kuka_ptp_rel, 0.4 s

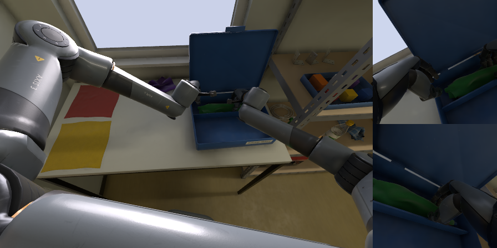R joints 43 40 -65 80 22 -43 66, 684 -134 864, 9 8 -99, 99 6 9, 26, tips 17 27 124, 25 69 124, 6 69 124, -15 69 121. L joints 85 45 -116 100 21 -50 137, 635 47 932, 19 -21 -96, -96 -24 -14, 24, tips 17 -27 124, 25 -67 125, 6 -67 124, -14 -67 121. Torso joints 736. Base. Head 10 56. Camera 120 12 1479, 55 10 -83, 17 -99 0

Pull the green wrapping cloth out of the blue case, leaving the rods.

R: GRIP(15.5)
R: SET_thumb({thumb_x 0.1, thumb_y 4.2, thumb_z 0.0})
R: SET_index({index_x -0.5, index_y -5.3, index_z 0.0})
R: SET_middle({middle_x 0.0, middle_y -5.3, middle_z 0.0})
R: SET_ring({ring_x 0.5, ring_y -5.3, ring_z 0.0})
L: GRIP(23.7)
